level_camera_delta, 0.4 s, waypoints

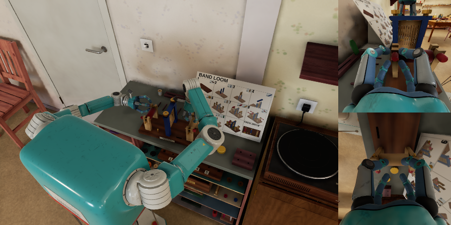R 44 968 887, 0 100 0, 92 0 39, 39, tips 0 -26 123, 28 0 124, 0 26 123, -26 0 123. L -197 1009 1037, 94 1 -33, -23 -71 -67, 30, tips 0 21 123, 22 0 123, 0 -22 123, -21 0 123. Base. Camera 1125, -6 72 69, 100 8 0

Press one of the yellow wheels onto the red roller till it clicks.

R504497498503503501503t500497500i501500499m500503500r497500500 L497500501500500500501t500500500i500500499m500499499r500500500 B501500500
